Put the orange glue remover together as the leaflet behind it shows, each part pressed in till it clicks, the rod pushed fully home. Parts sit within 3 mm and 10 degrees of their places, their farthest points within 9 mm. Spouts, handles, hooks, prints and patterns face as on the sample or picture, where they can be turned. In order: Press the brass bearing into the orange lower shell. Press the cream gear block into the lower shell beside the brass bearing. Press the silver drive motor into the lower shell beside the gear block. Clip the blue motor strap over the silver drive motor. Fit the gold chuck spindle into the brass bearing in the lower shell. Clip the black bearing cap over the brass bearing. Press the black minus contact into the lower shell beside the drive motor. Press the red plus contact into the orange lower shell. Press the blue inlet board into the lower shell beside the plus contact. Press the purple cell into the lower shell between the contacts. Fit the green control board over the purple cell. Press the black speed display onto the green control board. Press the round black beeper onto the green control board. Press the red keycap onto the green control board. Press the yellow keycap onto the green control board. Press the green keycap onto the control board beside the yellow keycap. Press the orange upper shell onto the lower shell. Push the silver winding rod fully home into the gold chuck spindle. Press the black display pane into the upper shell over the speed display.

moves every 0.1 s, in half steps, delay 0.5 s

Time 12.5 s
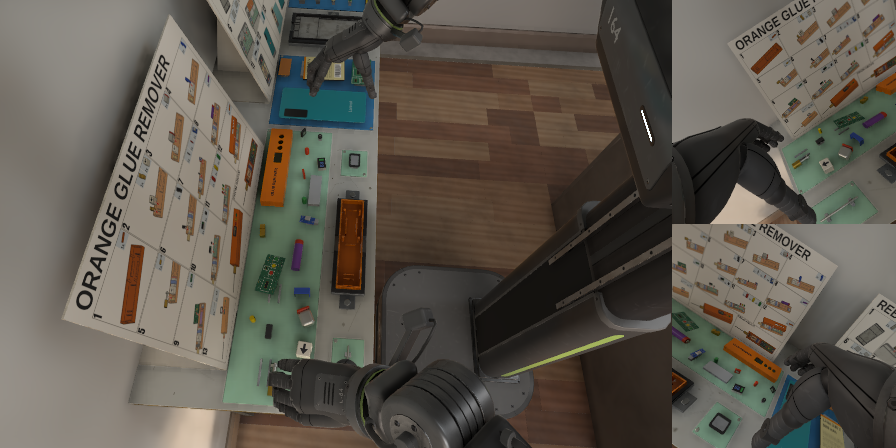C563 R508635379499598480400500507081t513490603i518589604m503590605r489590602l476588586e590579436 L500636267501598521600500493081t513510603i518411604m503410605r489410602l476412586e573580200

hold
hold
hold
hold
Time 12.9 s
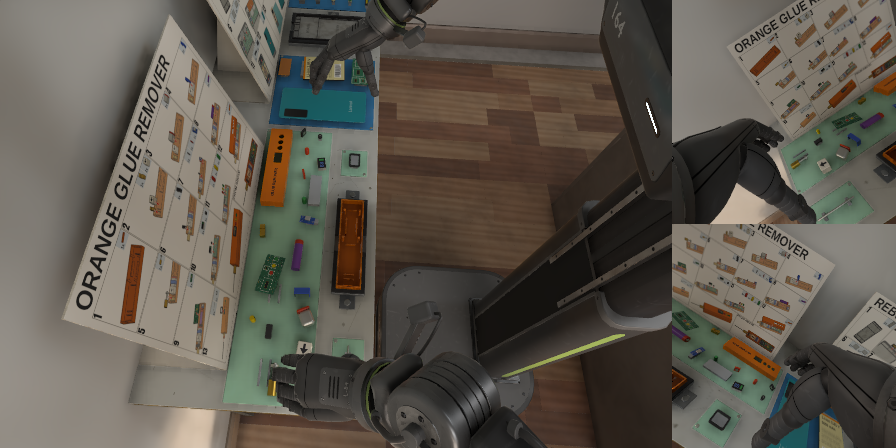C563 R509635380498598479400500507081t513490603i518589604m503590605r489590602l476588586e590580436 L502635268501598520600500493081t513510603i518411604m503410605r489410602l476412586e573580200

hold
hold
hold
hold
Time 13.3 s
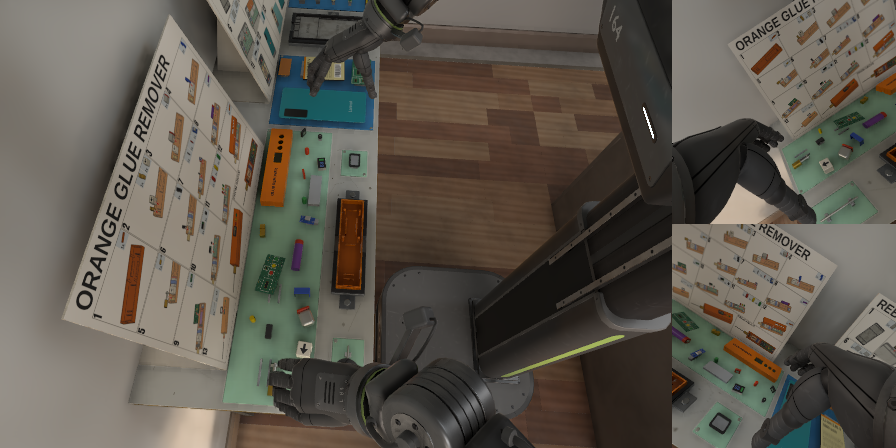C563 R509635380498598479400500507081t513490603i518589604m503590605r489590602l476588586e590580436 L501635268501598521600500493081t513510603i518411604m503410605r489410602l476412586e573580200

hold
hold
hold
hold
